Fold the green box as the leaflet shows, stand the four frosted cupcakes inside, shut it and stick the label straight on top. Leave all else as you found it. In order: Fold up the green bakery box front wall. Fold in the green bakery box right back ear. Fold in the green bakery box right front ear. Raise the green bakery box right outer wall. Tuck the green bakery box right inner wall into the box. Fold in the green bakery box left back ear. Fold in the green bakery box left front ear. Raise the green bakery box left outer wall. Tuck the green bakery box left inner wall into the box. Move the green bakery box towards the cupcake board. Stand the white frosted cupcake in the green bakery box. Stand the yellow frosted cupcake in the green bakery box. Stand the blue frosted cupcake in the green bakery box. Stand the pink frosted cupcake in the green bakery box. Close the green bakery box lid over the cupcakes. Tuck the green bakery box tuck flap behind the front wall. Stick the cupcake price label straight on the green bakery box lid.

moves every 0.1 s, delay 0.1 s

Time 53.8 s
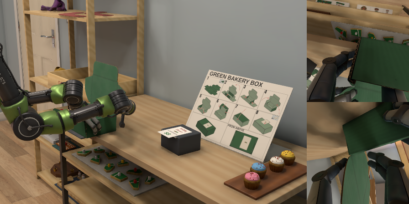C515 R464618658454540579411479459046t500468646i512531647m488531647e399600565 L446635644548584525437514576011t500517643i512490645m488488644e345594629

R499498501 L498499501t500488496m500507497
hold
hold
Li500510496m500507497
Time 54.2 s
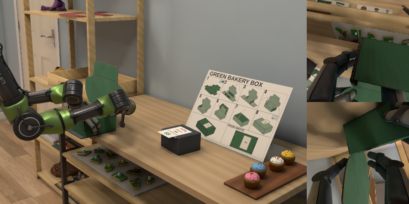C515 R465618658454540579411479459046t500468646i512531647m488531647e399600565 L445635644548584525437514576008t500516643i512492644m488490643e344594629

Lm500507498
Lt500490497m500507498
Li500509497
Lt500490497i500509497m500507498
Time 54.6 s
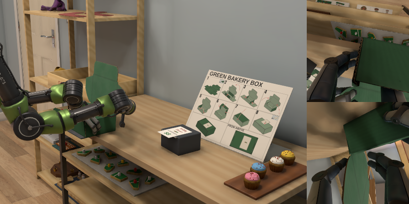C515 R465618658454540579411479459046t500468646i512531647m488531647e399600566 L445635644548584525437514576005t500514643i512493644m488491643e344594629

R499501499 Lt500492497i500508497m500506498
R499505499500501500500 Lt500495499i500506498m500504499
R499509498 L499500500t500497500i500505499m500502500
R499513499 L499501500t500499500i500503499
R499516499 L499502500t500499500m500501500
